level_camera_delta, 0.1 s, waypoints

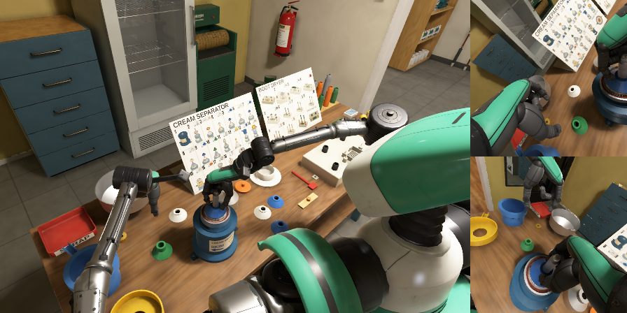R -22 655 564, -9 96 -26, -95 0 32, 16, tips 15 24 124, 15 67 126, 7 44 66, -10 42 59, -22 41 54. L -186 617 528, 3 100 1, 19 0 -98, 36, tips 15 -11 125, 15 -82 125, 6 -43 74, -10 -40 66, -22 -39 60. Camera 1586, 4 64 77, 100 -6 0

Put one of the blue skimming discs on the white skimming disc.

R500491501502500499502t501498500i500502500m500500500r500500500l501500501 L504520528501504497499t500500500i500499500m500500500r500500500l500500500
